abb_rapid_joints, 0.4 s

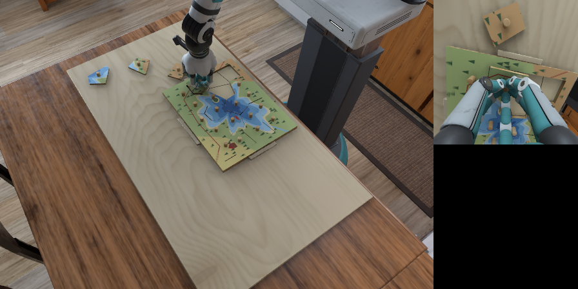R joints 4 39 115 -18 29 -128, 514 -70 56, -5 -15 -99, -75 65 -6, 7, tips 0 -12 147, 11 -4 147, 7 9 147, -7 9 147, -11 -4 146. Torso joints 844. Base. Camera 893 624 907, -28 -45 -85, -83 55 -1
MoveAbsJ [4.3,39.0,115.0,-17.6,29.2,-127.5], vmax, fine, tool0;
g_MoveTo 7.4;
Set_thumb [0.0,-11.6,146.6];
Set_index [10.8,-3.8,146.5];
Set_middle [6.9,9.4,146.6];
Set_ring [-7.0,9.4,146.6];
Set_little [-11.2,-3.8,146.4];
Set_torso [844.3];
Set_base [0.0,0.0,0.0];

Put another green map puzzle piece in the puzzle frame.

MoveAbsJ [4.0,39.9,114.4,-17.4,28.8,-127.4], vmax, fine, tool0;
g_MoveTo 0.0;
Set_thumb [0.0,-5.4,143.4];
Set_index [1.8,-0.8,141.1];
Set_middle [1.0,1.7,141.3];
Set_ring [-1.4,1.2,141.0];
Set_little [-2.0,-1.0,141.1];
